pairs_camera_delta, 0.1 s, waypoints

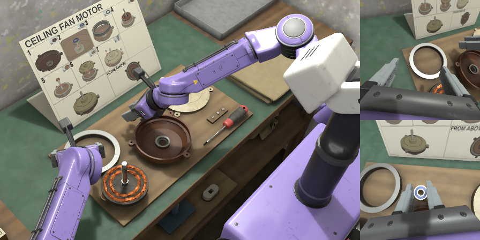R -145 -22 1353, -62 26 74, 45 -66 61, 30. L -262 82 1171, -25 -8 96, 96 -17 24, 94. Base. Camera 1924, 8 -65 -75

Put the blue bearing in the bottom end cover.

R: position x=+89 y=+51 z=-21 rotation rx=-0.1 ry=-0.3 rz=-0.1 grip=-30 | L: position x=-1 y=+0 z=+0 rotation rx=+0.0 ry=-0.1 rz=+0.0 | base forward=+0 left=+0 turn_left=+0.0
